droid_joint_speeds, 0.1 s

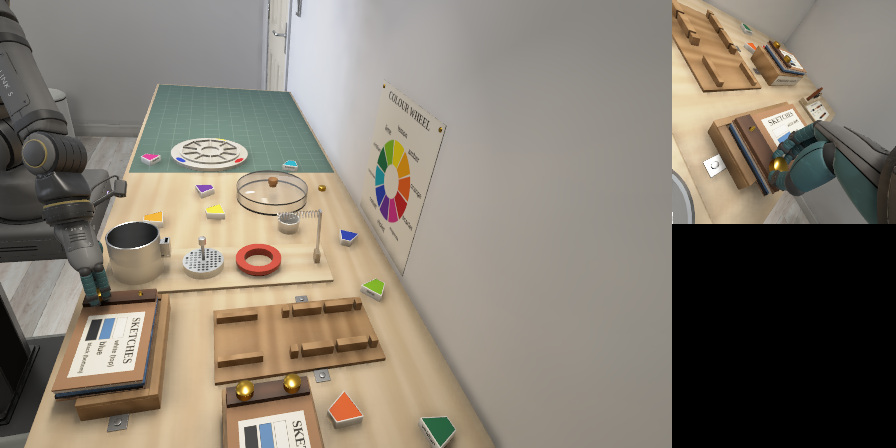R joints 30 2 -28 131 -36 14 49, 257 -344 874, 1 1 -100, 27 -96 -1, 13, tips 11 27 104, 20 52 105, 5 54 105. Torso joints 468. Base. Camera 437 -879 1350, 29 79 -54, 95 -27 13

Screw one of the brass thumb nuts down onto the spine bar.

[-0.30, 0.28, 0.06, -0.29, -0.13, 0.97, 1.52, 1.00, 0.000, 0.000, 0.000, 0.000, 0.000, 0.000, 0.000, 0.000, 0.000, 0.000, 0.000, 0.000, 0.00]
